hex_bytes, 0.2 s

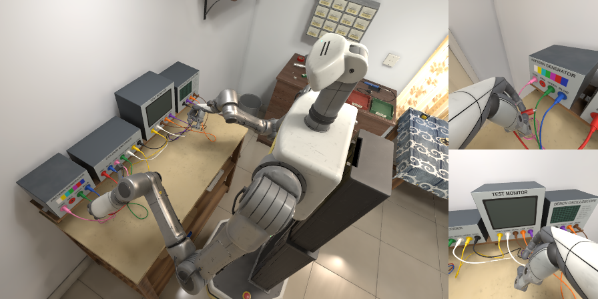R -55 796 809, -38 83 -41, -60 12 79, 6, tips 17 34 122, 18 67 124, 7 47 80, -11 44 71. L -344 850 403, -24 89 38, 77 -6 63, 0, tips 18 -41 122, 19 -62 123, 7 -49 68, -11 -47 60. Base. Camera 1744, 10 76 64, 99 -13 0

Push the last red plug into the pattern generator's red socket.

7797137B18D38026F1F0580080080080080080080080080080080080091B6398B598486F4EDFF1800800800800800800800800800800800800800800800
